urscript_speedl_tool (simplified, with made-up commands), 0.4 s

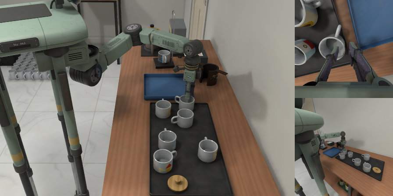R 211 796 1215, 0 100 0, 32 0 95, 30. Base. Camera 1674, 0 56 83, 100 -1 0

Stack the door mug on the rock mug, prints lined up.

speedl(in_tool([0.000, 0.000, 0.039, 0.00, 0.00, 0.00]), a=5)
rq_move(223)
set_base([0.000, 0.000, 0.000])
